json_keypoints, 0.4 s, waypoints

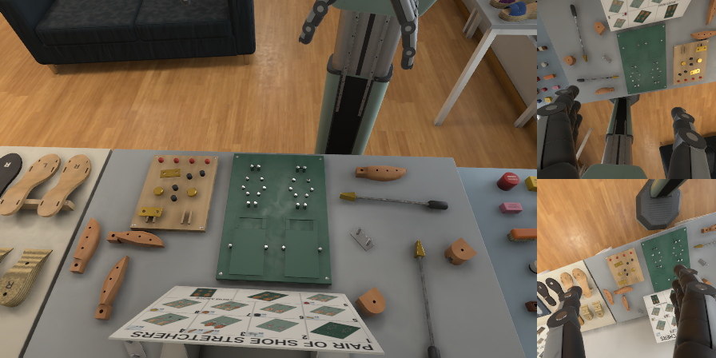R 373 -419 499, 0 0 -100, 0 100 0, 126, tips 0 -75 145, 23 74 147, 0 74 147, -23 74 147. L 485 -16 515, 0 0 -100, 0 -100 0, 126, tips 0 76 145, 23 -74 147, 0 -74 147, -23 -74 147. Base. Camera 924 -5 775, -53 -19 -82, -30 95 -2
{"right": {"points": [373.4, -419.1, 619.1, 373.1, -491.9, 499.0, 373.1, -345.8, 499.3], "thumb": [0.0, -75.3, 145.1], "index": [23.0, 73.6, 146.7], "middle": [0.0, 73.6, 146.7], "ring": [-23.0, 73.6, 146.7]}, "left": {"points": [485.6, -16.6, 635.3, 485.3, -89.5, 515.1, 485.2, 56.6, 515.4], "thumb": [0.0, 75.7, 144.9], "index": [23.0, -74.0, 146.6], "middle": [0.0, -74.0, 146.6], "ring": [-23.0, -74.0, 146.6]}, "base": [0.0, 0.0, 0.000]}

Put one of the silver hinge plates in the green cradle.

{"right": {"points": [370.6, -417.2, 620.8, 370.4, -490.1, 500.7, 370.4, -344.0, 500.8]}, "left": {"points": [482.7, -14.6, 636.6, 482.6, -87.6, 516.5, 482.5, 58.5, 516.6]}, "base": [17.4, -10.4, 0.019]}
